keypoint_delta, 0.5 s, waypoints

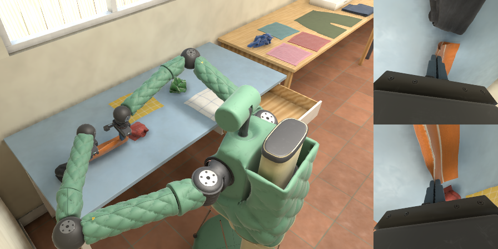R -373 1163 1218, -18 97 19, -67 -26 70, 2. L -517 1162 1079, -17 97 19, -67 -25 70, 2. Base. Camera 2031, -1 66 75, 100 1 0

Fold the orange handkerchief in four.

R537530461473490528480488521 L538530462479486519472489526 B500500500
